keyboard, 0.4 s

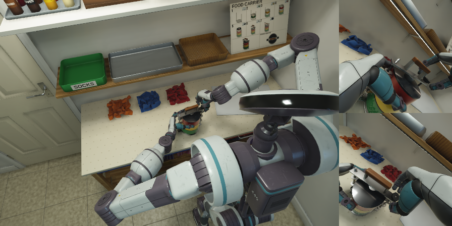R 193 1016 776, 2 100 0, -43 1 90, 42, tips 21 27 153, 34 90 155, 9 89 154. L 90 1099 728, 86 26 45, 46 0 -89, 112, tips 21 5 154, 29 -128 154, 6 -126 155. Base. Camera 2036, -2 81 58, 100 2 0

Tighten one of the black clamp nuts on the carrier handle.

R> d1 q19 L> x15
